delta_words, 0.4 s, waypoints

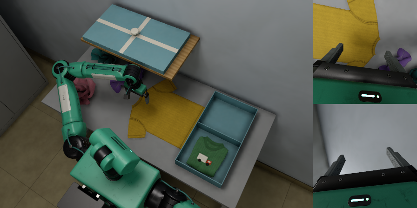R 731 966 267, 54 -63 56, 48 77 41, 110. L -198 1257 779, 0 100 0, -85 0 52, 110. Base. Camera 1452, -7 86 50, 100 8 0

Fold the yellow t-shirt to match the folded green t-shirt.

R right 1 down 37 away 57 tipnear 12 cw 5 tipleft 14 L right 0 tipaway 0 B500500500
